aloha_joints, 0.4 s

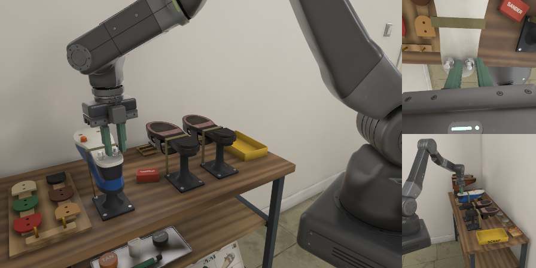R joints -37 48 69 0 63 -138, 565 302 174, 0 -1 -100, -9 -100 1, 24. Torso joints 466. Base. Camera 7 589 452, 64 -67 -37, -72 -69 1
[-0.651, 0.844, 1.208, -0.004, 1.091, -2.402, 0.22, 0.466, 0.000, 0.000, 0.000]

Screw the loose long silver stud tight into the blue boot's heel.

[-0.648, 0.843, 1.210, 0.004, 1.088, -2.409, 0.07, 0.466, 0.000, 0.000, 0.000]
